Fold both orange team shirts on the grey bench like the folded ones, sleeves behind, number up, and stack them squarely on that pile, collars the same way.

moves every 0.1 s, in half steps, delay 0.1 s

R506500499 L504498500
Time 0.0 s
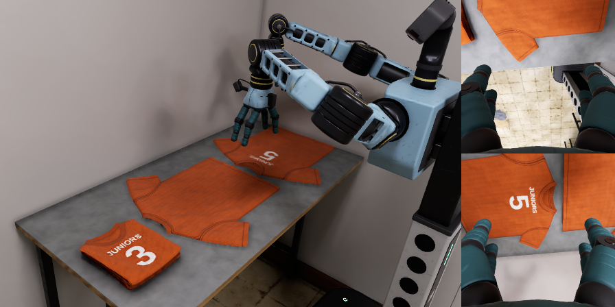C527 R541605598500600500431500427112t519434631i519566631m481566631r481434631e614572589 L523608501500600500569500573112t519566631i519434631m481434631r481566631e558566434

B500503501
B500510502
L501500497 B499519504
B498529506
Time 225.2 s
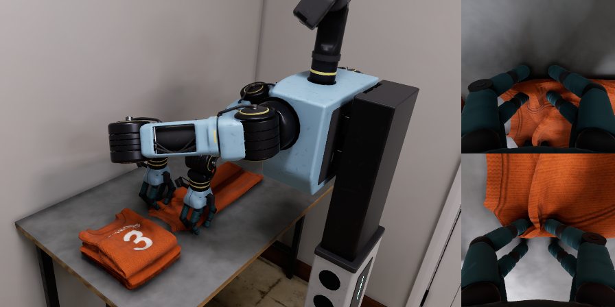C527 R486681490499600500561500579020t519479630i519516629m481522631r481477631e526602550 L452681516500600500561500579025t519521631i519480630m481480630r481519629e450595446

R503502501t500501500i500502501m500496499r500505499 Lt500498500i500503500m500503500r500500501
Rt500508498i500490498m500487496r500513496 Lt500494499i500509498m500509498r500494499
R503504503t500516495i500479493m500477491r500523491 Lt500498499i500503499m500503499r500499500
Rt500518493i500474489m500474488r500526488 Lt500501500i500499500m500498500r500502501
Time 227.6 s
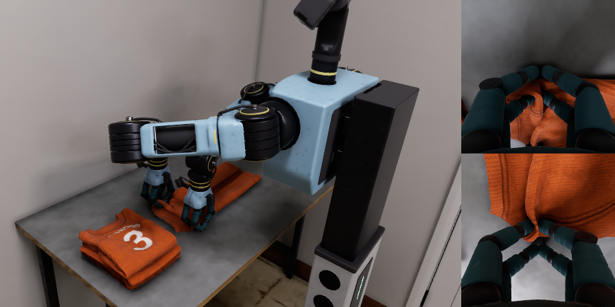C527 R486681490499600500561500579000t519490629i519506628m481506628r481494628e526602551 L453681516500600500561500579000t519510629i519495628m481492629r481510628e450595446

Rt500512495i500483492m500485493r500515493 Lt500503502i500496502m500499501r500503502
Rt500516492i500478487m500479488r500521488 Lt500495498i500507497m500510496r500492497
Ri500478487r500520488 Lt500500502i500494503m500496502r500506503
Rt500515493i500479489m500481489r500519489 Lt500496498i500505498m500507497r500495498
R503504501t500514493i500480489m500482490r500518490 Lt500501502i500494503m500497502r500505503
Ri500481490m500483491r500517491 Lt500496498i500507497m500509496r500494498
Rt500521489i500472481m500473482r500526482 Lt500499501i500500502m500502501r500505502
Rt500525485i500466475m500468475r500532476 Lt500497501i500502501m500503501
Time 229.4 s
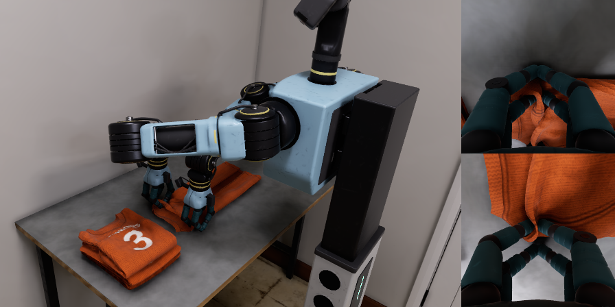C527 R486681490499600500561500579000t519490629i519506628m481504628r481495628e526602550 L452681516500600500561500579000t519504631i519495632m481494629r481510629e450595446

hold
R503500501 L502498499
R503494501 L503494501499500503500
R504486505498500501500 L502484504497500503500t500472480
R505476506496500502500 L503476507
R509466509495500502500 L505466511495500504500
R509462511493500503500 L508462512494500505500
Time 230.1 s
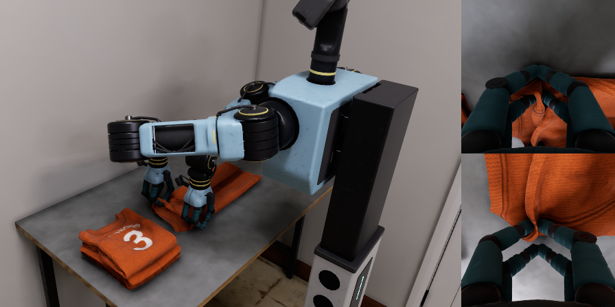C527 R486680491499600500561501579000t519490629i519506628m481504628r481495628e526601552 L452679517499600499561501579000t519504631i519495632m481494629r481510629e450594447

R510460513493500503500 L510462513494500505500
R513462514494500505500 L511462515492500506500
R514462516492500506500 L514462518492502506500
R517462519492500506500 L517460519492500506500
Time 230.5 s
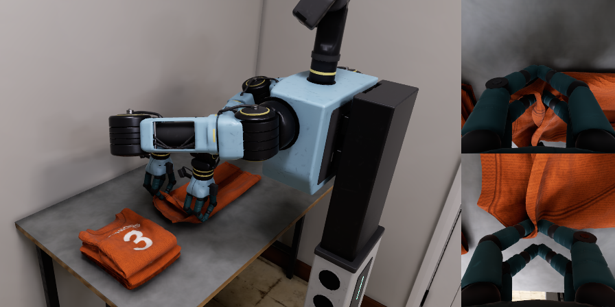C527 R487674493497600496561505579000t519490630i519506628m481504628r481495628e528598557 L453674518496600496561505579000t519504631i519495632m481494630r481510629e450591449

R519462522492500506500t500526484 L519462522492500506500
R521464523492500506500 L521464521492500506500
R522470525494500505500 L522468525492500506500
R522474525494500505500 L522472525492500506500
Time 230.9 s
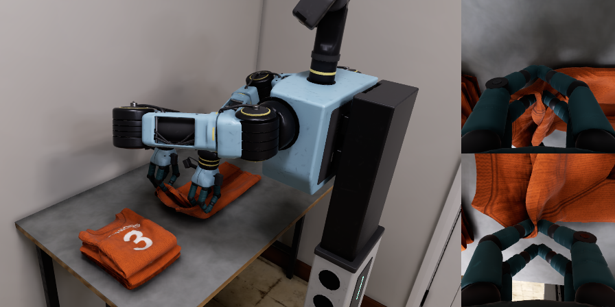C527 R489668496493599491560511579000t519490630i519506628m481504628r481495628e531595565 L456668522493599491561511579000t519504631i519495632m481494630r481510629e451589454

R523476527494500505500 L523476527492500506500
R524478529492500506500 L526478528492500506500
R524482529 L526482528494500507500
R523486527493500503500 L525484526494500507500
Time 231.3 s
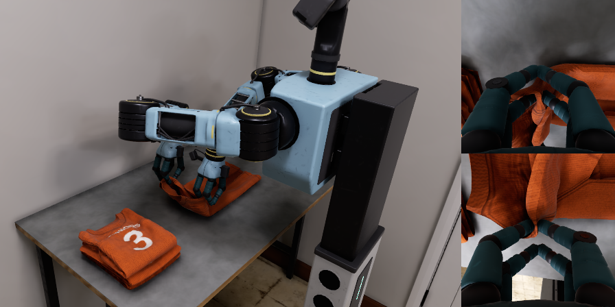C527 R493664500490599487560516578000t519490630i519506628m481504628r481495628e535593572 L459664526490599487560516578000t519504631i519495632m481494630r481510629e453587461

R521490521495500502500 L521488523
R516494517 L514492518497500503500
L509496511
hold
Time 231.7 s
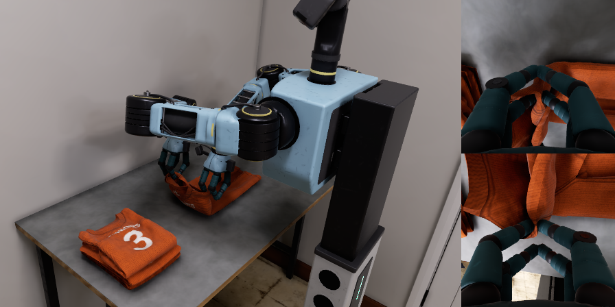C527 R496662504488598484560520578000t519490630i519506628m481504628r481495628e540592577 L462662530487598484560520578000t519504631i519495632m481494630r481510629e455587466

hold
hold
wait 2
L503500497
hold
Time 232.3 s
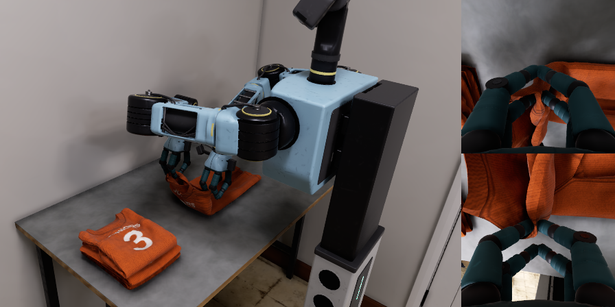C527 R496662504488598484560520578000t519490630i519506628m481504628r481495628e540592578 L462662530487598484560521578000t519504631i519495632m481494630r481510629e455587467

hold
hold
B500499500
B500493500
B500480500
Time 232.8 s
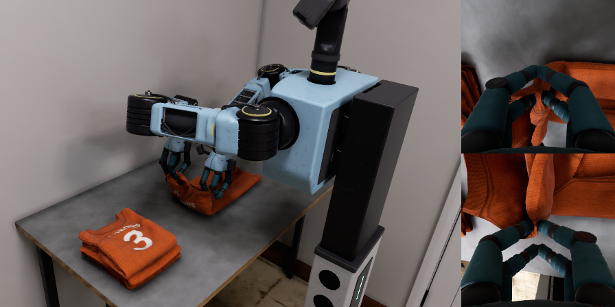C527 R496662504488598484560520578000t519490630i519506628m481504628r481495628e540592578 L462662530487598484560521578000t519504631i519495632m481494630r481510629e455587467

B501466500
L508498508498500501500 B501454500
L508498508 B501446500
B500442500
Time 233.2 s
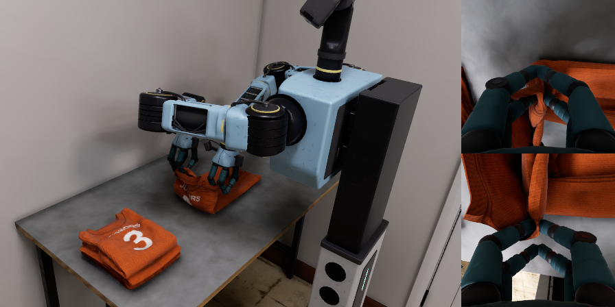C527 R504662514489598484560520578000t519490630i519506628m481504628r481495628e548592589 L470662540487598484560520578000t519504631i519495632m481494630r481510629e463587478

B501442500
B501445500
B501453500
B500463500
